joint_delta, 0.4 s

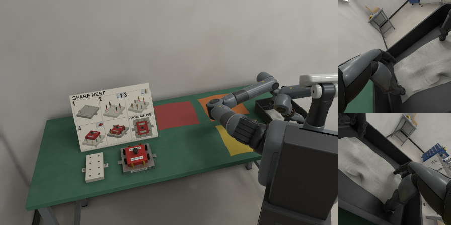R joints 118 23 -108 90 -86 85 -44, 478 33 839, 1 0 -100, 60 -80 0, 68, tips 17 -12 122, 29 102 125, 6 44 75, -13 40 67. L joints 55 54 -45 97 79 -64 -5, 645 125 860, 0 -1 -100, -61 79 -1, 54, tips 16 2 123, 28 -95 125, 6 -44 75, -13 -40 67. Torso joints 520. Base. Camera -804 128 1778, 73 37 -58, 41 -91 -6

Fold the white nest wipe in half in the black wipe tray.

R498504496501496497497506t501498500i501505499m500500500r500500500 Lt500500500i500500500m500500500r500500500 B500500500
